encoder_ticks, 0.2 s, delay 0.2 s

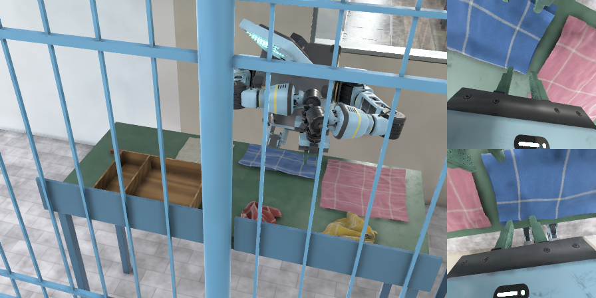R joints 137 -5 -84 92 100 -94 92, 405 113 68, 4 1 -100, 9 -100 0, 34. L joints 132 34 -82 98 101 -102 -106, 513 150 68, -7 -1 -100, -13 99 0, 34. Torso joints 279. Base. Camera 2024 281 1170, -78 -25 -58, -31 95 0
3608,1995,1089,3089,3187,975,3093,34,3546,2435,1119,3168,3199,886,837,34,279,0,0,2048

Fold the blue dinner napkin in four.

3589,1930,1065,3015,3159,999,3130,34,3522,2430,1102,3174,3177,911,761,34,280,0,0,2048
